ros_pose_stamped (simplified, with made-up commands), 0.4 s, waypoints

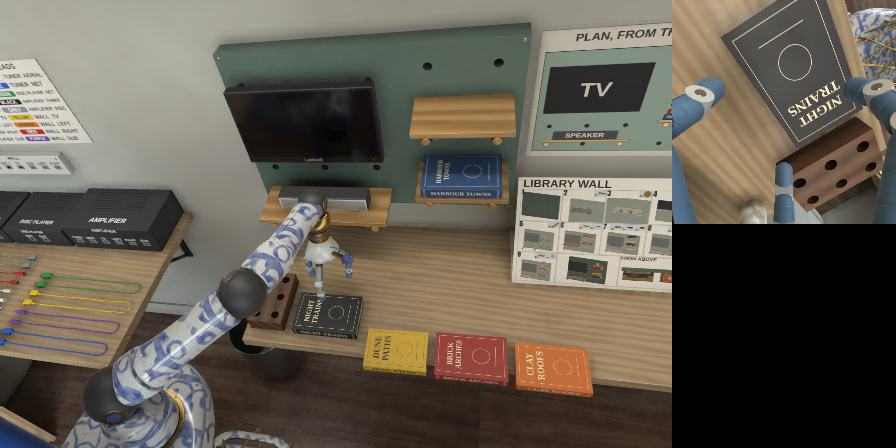R 511 -314 117, -23 -1 -97, -50 86 11, 104, tips 0 -60 146, 52 30 147, -52 30 146. Base. Camera -211 -687 1186, 63 27 -73, 20 -96 -18
pose: {position: {x: 0.5108, y: -0.3137, z: 0.1166}, orientation: {x: 0.266, y: -0.957, z: -0.026, w: 0.112}}
gripper: {position: 0.1045}
thumb: {thumb_x: 0.0000, thumb_y: -0.0605, thumb_z: 0.1464}
index: {index_x: 0.0524, index_y: 0.0303, index_z: 0.1467}
middle: {middle_x: -0.0517, middle_y: 0.0299, middle_z: 0.1464}
base: {forward: 0.0000, left: 0.0000, turn_left: 0.000}

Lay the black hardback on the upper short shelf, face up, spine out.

pose: {position: {x: 0.5110, y: -0.3133, z: 0.0965}, orientation: {x: 0.262, y: -0.959, z: -0.023, w: 0.108}}
gripper: {position: 0.1043}
index: {index_x: 0.0516, index_y: 0.0302, index_z: 0.1460}
middle: {middle_x: -0.0519, middle_y: 0.0301, middle_z: 0.1462}
base: {forward: 0.0000, left: 0.0002, turn_left: 0.000}
